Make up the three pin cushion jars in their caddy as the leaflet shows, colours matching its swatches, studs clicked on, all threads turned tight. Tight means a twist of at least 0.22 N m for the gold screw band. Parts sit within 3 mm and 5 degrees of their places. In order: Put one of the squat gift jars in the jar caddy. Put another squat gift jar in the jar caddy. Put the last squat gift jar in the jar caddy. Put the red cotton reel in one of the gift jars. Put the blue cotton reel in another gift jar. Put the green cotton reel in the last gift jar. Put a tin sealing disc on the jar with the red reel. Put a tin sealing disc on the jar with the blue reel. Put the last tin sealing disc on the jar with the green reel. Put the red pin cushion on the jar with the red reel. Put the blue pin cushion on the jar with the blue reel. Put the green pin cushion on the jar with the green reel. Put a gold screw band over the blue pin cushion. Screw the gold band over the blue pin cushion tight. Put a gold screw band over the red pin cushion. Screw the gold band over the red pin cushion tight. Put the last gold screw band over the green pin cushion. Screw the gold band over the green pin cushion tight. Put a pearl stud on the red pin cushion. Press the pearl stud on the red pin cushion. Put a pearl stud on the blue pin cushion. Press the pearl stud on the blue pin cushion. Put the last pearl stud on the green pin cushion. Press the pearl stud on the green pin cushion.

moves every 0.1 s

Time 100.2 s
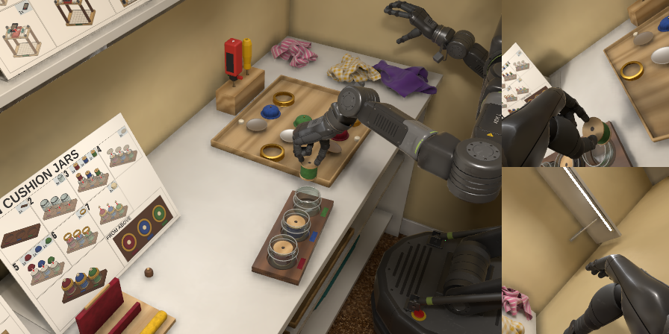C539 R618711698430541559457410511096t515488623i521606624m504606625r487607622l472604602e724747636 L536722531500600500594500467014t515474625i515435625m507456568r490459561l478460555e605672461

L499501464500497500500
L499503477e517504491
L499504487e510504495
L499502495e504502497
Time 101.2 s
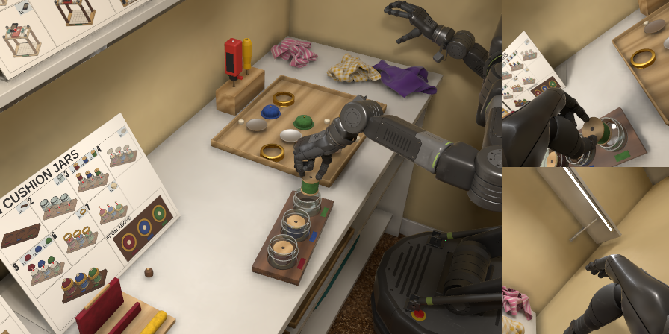C539 R618711698430541559457410511096t515488623i521606624m504606625r487607622l472604602e724748636 L536723521500600500595500468014t515474625i515435625m507456568r490459561l478460555e614673457

L499500504
L499500503
hold
hold
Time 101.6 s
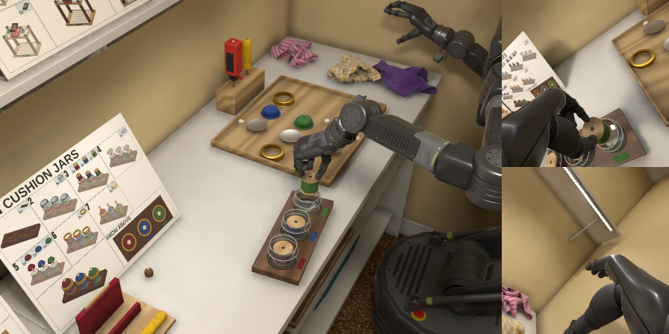C539 R618711698430541559457410511096t515488623i521606624m504606625r487607622l472604602e724748636 L535723522500600500595500468014t515474625i515435625m507456568r490459561l478460555e613673457

L500501502499500501500
L500502502498500502500
L500505503496500503500
L500506504495500504500
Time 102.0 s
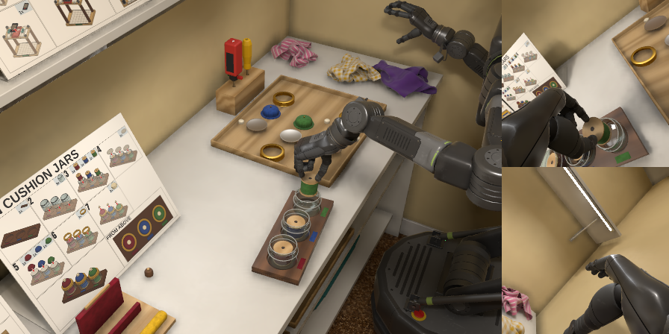C539 R618711698430541559457410511096t515488623i521606624m504606625r487607622l472604602e724748636 L535725522497600496595502468014t515474625i515435625m507456568r490459561l478460555e613673458

L500505504496500504500
L500505503497500504500
L500513502
L500522502
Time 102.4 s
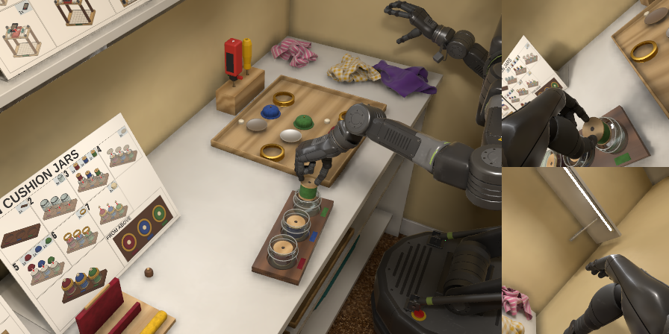C539 R618711698430541559457410511096t515488623i521606624m504606625r487607622l472604602e724748636 L535728523492599493595505468014t515474625i515435625m507456568r490459561l478460555e612673458

L500525501
L500521501
L500515501
L500511501
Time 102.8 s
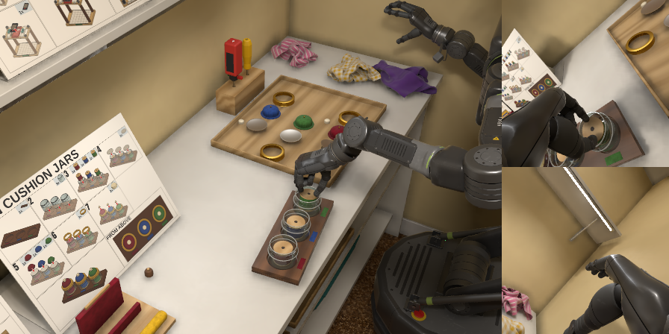C539 R618711698430541559457410511096t515488623i521606624m504606625r487607622l472604602e724748636 L536738523492599493595505468014t515474625i515435625m507456568r490459561l478460555e611673458

L499507501
L499504501
Lt501496499i501504499m500500501r500500501
Lt500498500i500501500m500500502r500500502l501501502
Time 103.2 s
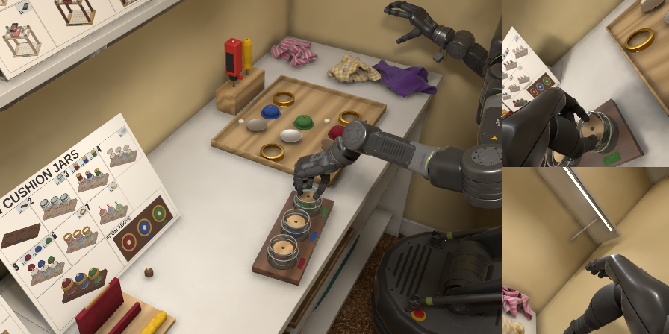C539 R618711698430541559457410511096t515488623i521606624m504606625r487607622l472604602e724748636 L535739522492599493595505468014t515474625i515435626m507456569r490459561l478460555e611673459

Lt500499500i500499500l501501504
L500498502i500498500m499500502r500500502
Lm499500502r500500502
Lm500500502r500500502
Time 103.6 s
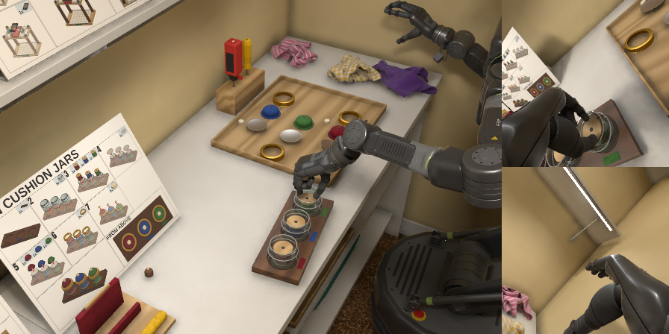C539 R618711698430541559457410511096t515488623i521606624m504606625r487607622l472604602e724748636 L536739523492599493595505468014t515474625i515433626m506457571r490459564l479461559e611673459

Lm500500502r500500502
Lm500500502
Lt500496500i499503500m500500502r500501501
Lt500494500i500505500
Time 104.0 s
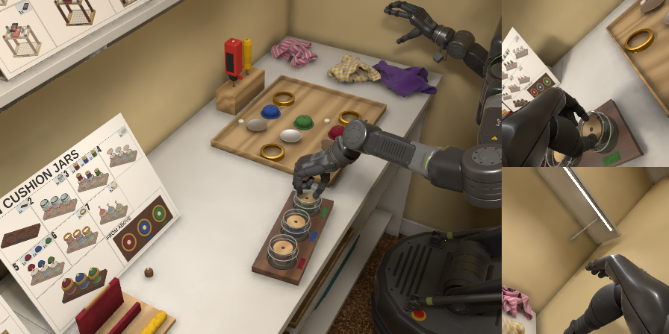C539 R618711698430541559457410511096t515488623i521606624m504606625r487607622l472604602e724748636 L535739523492599493595505468011t515472625i515434626m506457574r490460566l479461559e611673459

Lt500494500i500506500
Lt500495500i501506500
Lt500495500i501506500
Lt500495500i501506500
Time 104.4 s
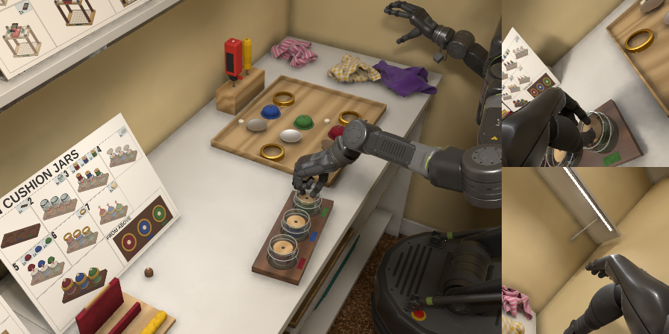C539 R618711698430541559457410511096t515488623i521606624m504606625r487607622l472604602e724748636 L535739523492599493595505468002t515466625i516441626m506457574r490460566l479461559e610673459

Lt500495500i501506500
Lt500495500i501506500
Lt500495500i500505500
Lt500495498i500505498m500500499
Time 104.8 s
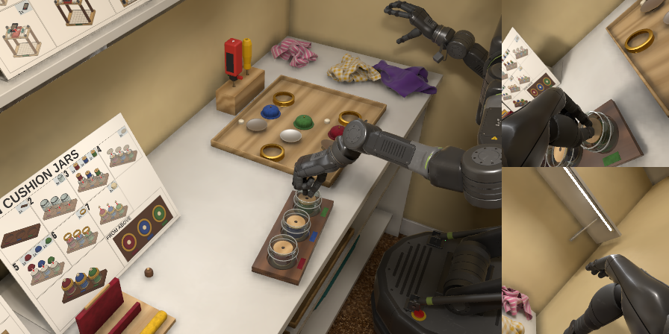C539 R618711698430541559457410511096t515488623i521606624m504606625r487607622l472604602e724748636 L535739523492599493595505468000t515460625i517447626m506457574r490460566l479461559e610673459

Lt500494498i501507498m500500497r500500498l500500498
Lr500500497
Lt500495499i500502499r500499498
L499500501500500499500t500493499i500504499m500500499r500499499
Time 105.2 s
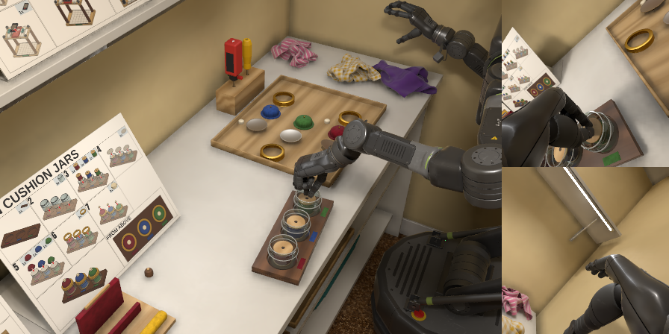C539 R618711698430541559457410511096t515488623i521606624m504606625r487607622l472604602e724748636 L536739523492599493595505468000t515461625i517450625m506457571r490460563l479461557e610673459

L497499499503500496500t500494499i500503499r500499499l500499499
L493499497506500493500t500496499i500501500m500500501r500500501l500499500
L494501497506500493500t501495498i501504499m500500501r499500500
L497506500m500499500
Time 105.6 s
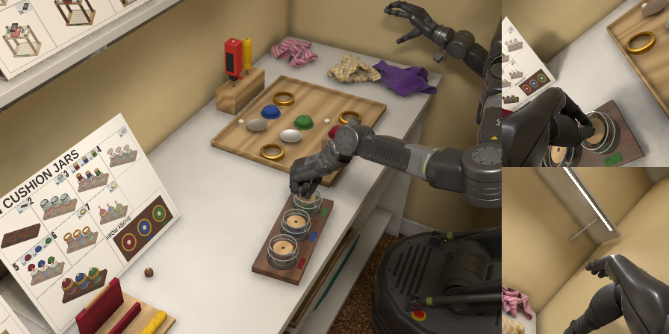C539 R618711698430541559457410511096t515488623i521606624m504606625r487607622l472604602e724748636 L534740522500600500595500468000t515459625i517448626m506457572r490459564l478460557e610673459

L500506502t501495498m500500499r500500499l501500500
L501503502t501494498m500500498l501500499
L501503501500500500500i501505498r500500498
L501503501m500500498l500500499
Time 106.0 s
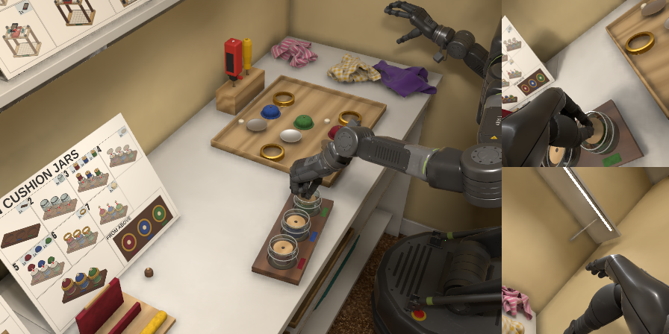C539 R618711698430541559457410511096t515488623i521606624m504606625r487607622l472604602e724748636 L534740522500600500595500468000t514459624i517448626m506456570r490459562l479460556e610673459

L502503502l500500499
Ll500500499
Lt501494498i500506498r500499499
L502503502
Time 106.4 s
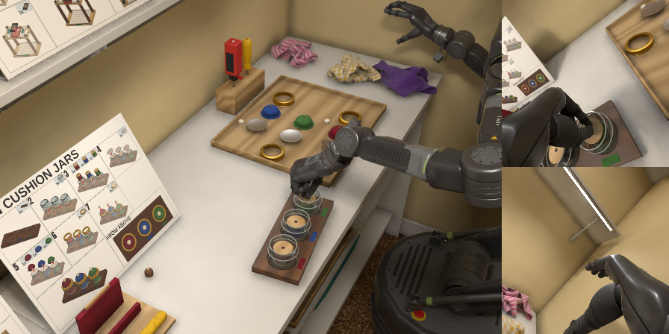C539 R618711698430541559457410511096t515488623i521606624m504606625r487607622l472604602e724748636 L534740522500600500595500468000t514458624i517448626m506456569r490459561l479460555e610673459

Lt501494499
L502503501
L502503501m500500499
L502503502
hold
L502503502
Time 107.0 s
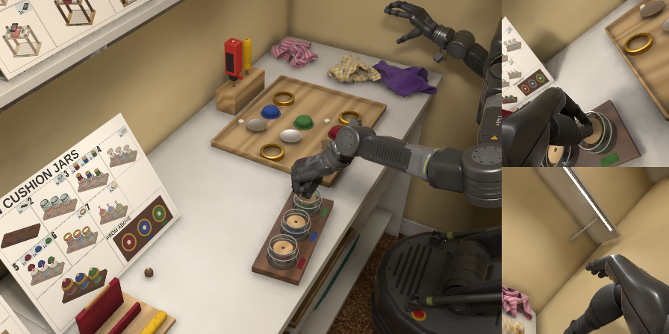C539 R618711698430541559457410511096t515488623i521606624m504606625r487607622l472604602e724748636 L535740523500600500595500468000t514457625i516447626m506456568r490459561l479460555e610673459

L502503502
L502503502
L503503502
hold
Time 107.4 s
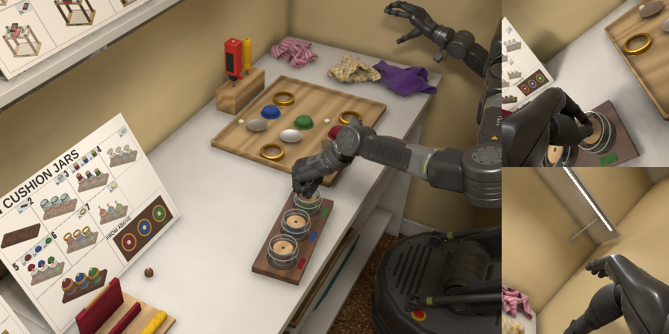C539 R618711698430541559457410511096t515488623i521606624m504606625r487607622l472604602e724748636 L535740523500600500595500468000t514457625i516447626m506456568r490459561l479460555e610673459

L502503502
L502503502
L503503502
L503503502
L502499502
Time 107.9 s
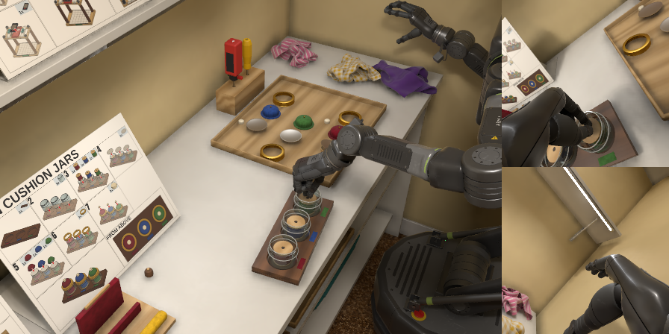C539 R618711698430541559457410511096t515488623i521606624m504606625r487607622l472604602e724748636 L536740523500600500595500468000t513457625i516447626m506456568r490459561l479460555e610673459

L501495502
L500494501
L500495501i501507498
hold
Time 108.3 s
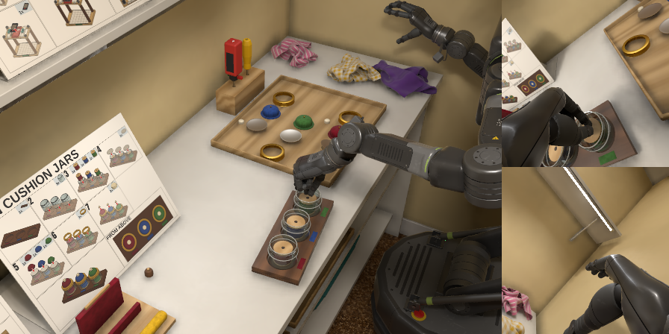C539 R618711698430541559457410511096t515488623i521606624m504606625r487607622l472604602e724748636 L536739523500600500595500468000t514458625i516447626m506456568r490459561l479460555e611673459

hold
Lt501496498i501505498m500500501
Lm500500502r500501501l500500501
Lt502494498i501506498
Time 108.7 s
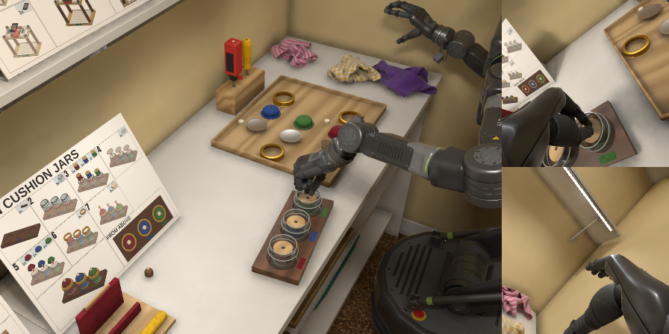C539 R618711698430541559457410511096t515488623i521606624m504606625r487607622l472604602e724748636 L536738523500600500595500468000t514459624i517448626m506456569r490459561l478460555e611673459

hold
L500495501m500500499r500499499l501500499
L500489502t501495498
L501484507
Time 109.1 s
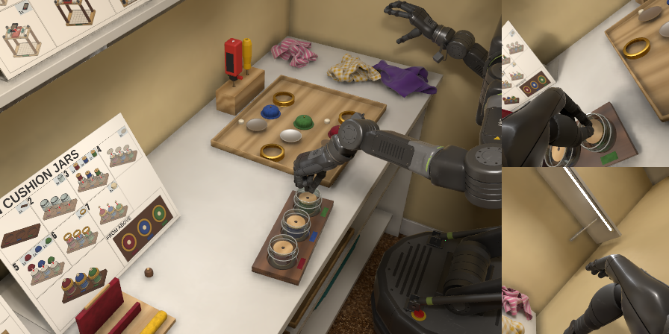C539 R618711698430541559457410511096t515488623i521606624m504606625r487607622l472604602e724748636 L536736523500600500595500468000t514458624i517448626m506456569r490459561l479460555e611673458

L504484515500501500500i501505498
L509488529500505500500t501504500i500496501m500500501r500500501l500500501
L513493540500509500500t500524502i498476503m500500503r500501503l500500502
L514497545499514500500t501534501i499463501m500500505r500502504
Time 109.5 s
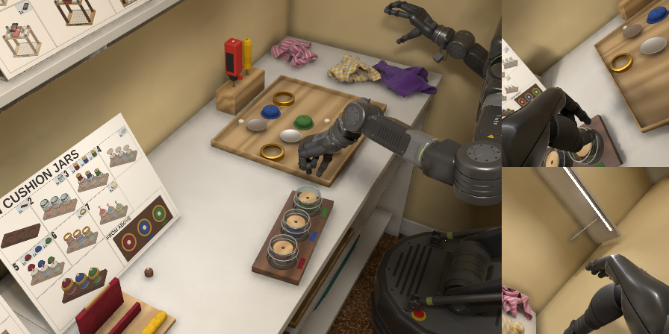C539 R618711698430541559457410511096t515488623i521606624m504606625r487607622l472604602e724748636 L540731536500600500591500460013t515473626i515433628m506457571r490459563l479460557e607673460

L514499544499518500500t500533499i499468498l500500502
L514500543500520500500i500482497r500500502l500500502
L514500542501520500500m500500501e477498514
L514500543501520499500e476496516
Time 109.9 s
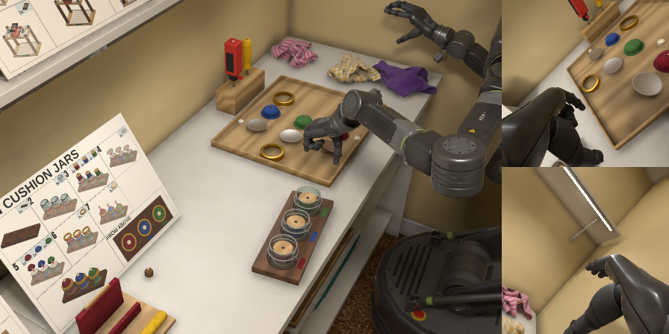C539 R618711698430541559457410511096t515488623i521606624m504606625r487607622l472604602e724748636 L546731554500600500576500435051t515498624i515408626m506457574r490460566l478460559e598673466

L513499542500520500500l500501501
L513500542500519500500
L514499542500519500500
L514499542500520500500t500499500
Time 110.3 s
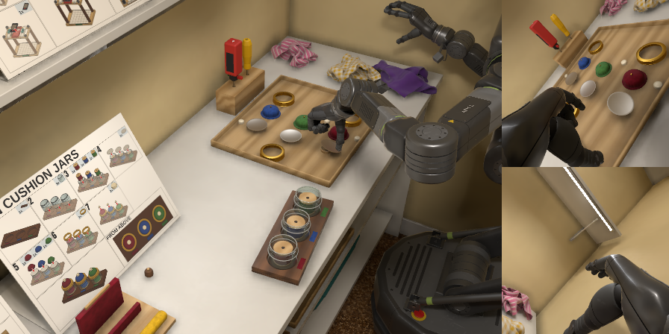C539 R618711698430541559457410511096t515488623i521606624m504606625r487607622l472604602e724748636 L552731571500600500555500417052t515499624i515408626m506457574r490460566l478461560e587672475

L514500542500520500500l501500500
L512503539500518500500
L511507534501516500500e480498527
L507511523501510500500e487500518
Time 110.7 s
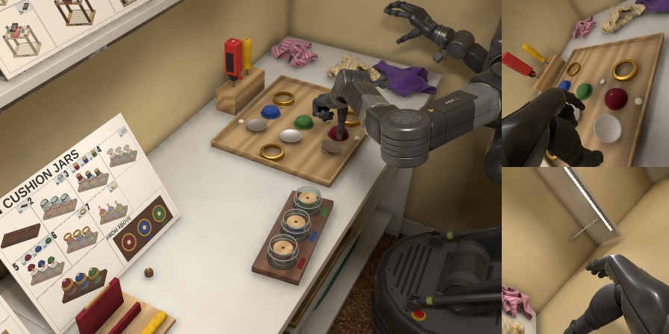C539 R618712698430541559457410511096t515488623i521606624m504606625r487607622l472604602e724748636 L557733585500600500535500406051t515498624i515408626m506457574r490460566l479461560e577671486

L504511513500505500500
L502508505
hold
hold
hold
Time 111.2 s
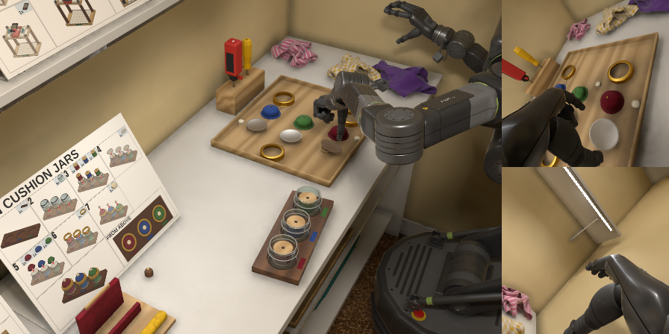C539 R618711698430541559457410511096t515488623i521606624m504606625r487607622l472604602e724748636 L558736588500600499530500405051t515498624i515408626m506457574r490460566l479461560e575672489

hold
hold
L500500500
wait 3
L501503500500501503500
L503506501499501506500
